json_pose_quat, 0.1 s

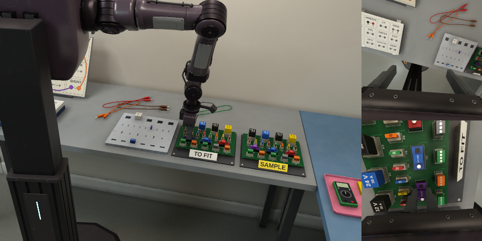R 201 -506 28, 0 -1 -100, -98 18 0, 17. L 304 -52 415, 0 0 -100, 0 -100 0, 110. Base. Camera -982 -421 824, 85 -3 -52, 0 -100 6
{"right": {"position": [0.201, -0.506, 0.028], "rotation": [0.004, 0.639, -0.770, 0.002], "gripper": 0.017}, "left": {"position": [0.304, -0.052, 0.415], "rotation": [0.001, -1.000, 0.000, 0.001], "gripper": 0.110}, "base": [0.000, 0.000, 0.000]}

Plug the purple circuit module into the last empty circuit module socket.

{"right": {"rotation": [0.003, 0.638, -0.770, 0.001], "gripper": 0.032}}
